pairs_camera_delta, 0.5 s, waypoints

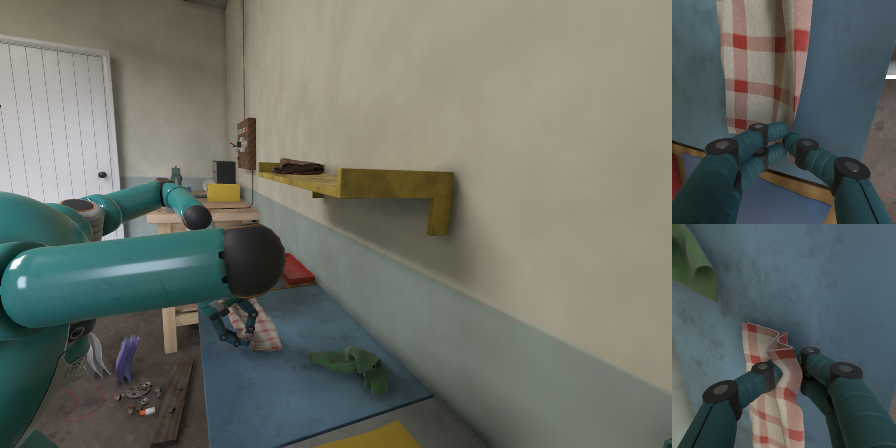R -202 250 730, 39 85 35, -81 50 -32, 0, tips 0 -6 146, 12 6 147, -12 5 147. L -321 200 953, 23 92 31, -87 34 -36, 0, tips 0 8 145, 12 -4 146, -12 -4 146. Base. Camera 427, 4 -98 -18

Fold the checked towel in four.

R: position x=-15 y=+20 z=-3 rotation rx=-0.1 ry=-0.1 rz=+0.1 thumb thumb_x=+0 thumb_y=+15 thumb_z=-7 index index_x=+0 index_y=-11 index_z=-5 middle middle_x=+0 middle_y=-11 middle_z=-5 | L: position x=-17 y=+24 z=-4 rotation rx=-1.6 ry=-0.6 rz=+2.5 thumb thumb_x=+0 thumb_y=-11 thumb_z=-5 index index_x=+0 index_y=+9 index_z=-4 middle middle_x=+0 middle_y=+10 middle_z=-4
